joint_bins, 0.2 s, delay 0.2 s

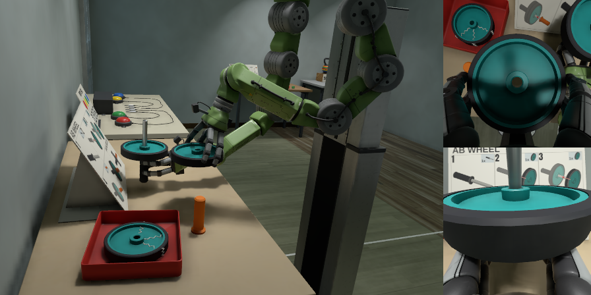R joints -16 3 -7 69 -127 -29 -124, 612 -126 83, 99 -3 -12, -3 -100 0, 23, tips 19 -20 146, 18 19 146, -18 20 146, -18 -20 146. L joints -28 -29 54 87 132 113 -99, 465 54 185, 40 2 -92, 6 -100 1, 126, tips 19 84 141, 18 -85 139, -18 -81 141, -18 81 141. Torso joints 829. Base. Camera 737 1020 536, -32 -90 -31, -95 31 7

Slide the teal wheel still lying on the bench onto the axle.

128 128 128 128 128 128 128 16 128 128 128 128 128 128 128 128 128 128 128 128 125 154 134 104 123 139 116 255 128 128 128 128 128 128 128 128 128 128 128 128 128 128 128 128
